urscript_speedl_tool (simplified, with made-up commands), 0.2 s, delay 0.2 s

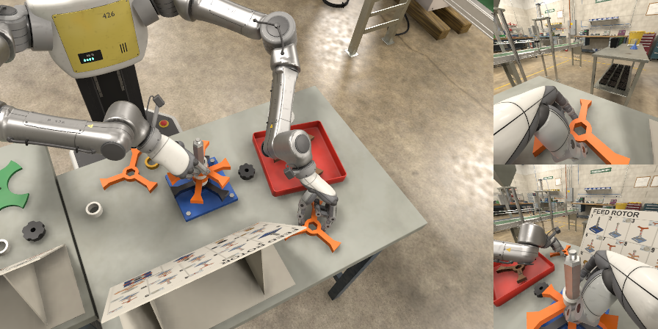R -70 858 573, 40 84 37, 67 0 -74, 28, tips 13 19 134, 16 77 135, 7 48 68, -11 47 60. L 247 979 467, -13 84 -53, -97 0 23, 29, tips 13 -17 134, 16 -78 136, 6 -47 80, -11 -44 71. Base. Camera 997, 5 83 56, 100 -6 0

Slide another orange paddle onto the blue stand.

right: speedl(in_tool([-0.041, -0.022, -0.121, -0.01, 0.00, 0.02]), a=5)
right: rq_move(172)
right: set_thumb([0.000, 0.008, 0.000])
right: set_index([0.000, 0.000, 0.000])
right: set_middle([-0.005, 0.002, 0.016])
right: set_ring([0.000, -0.002, 0.017])
left: speedl(in_tool([0.000, 0.000, 0.000, 0.00, 0.00, 0.00]), a=5)
left: rq_move(196)
left: set_thumb([0.001, -0.014, 0.000])
left: set_index([0.000, 0.000, 0.000])
left: set_middle([0.000, 0.000, 0.000])
left: set_ring([0.000, 0.000, 0.000])
set_base([0.000, 0.000, 0.00])
